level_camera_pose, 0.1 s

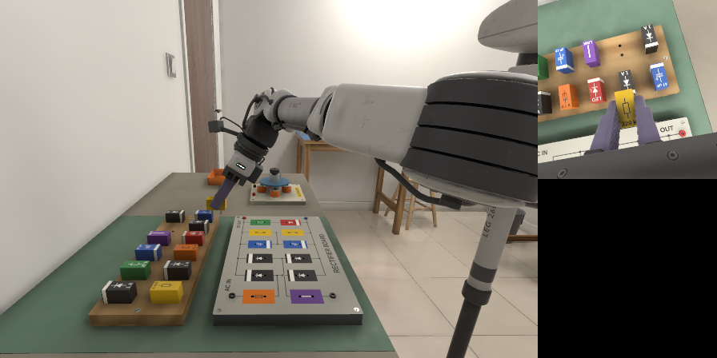R -106 214 536, -52 85 -1, -2 0 100, 19. Base. Camera 307, 0 29 96, 100 -1 0
R473553384448585499498500600019 B500500500

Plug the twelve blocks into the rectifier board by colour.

R485554384448585499498500600000
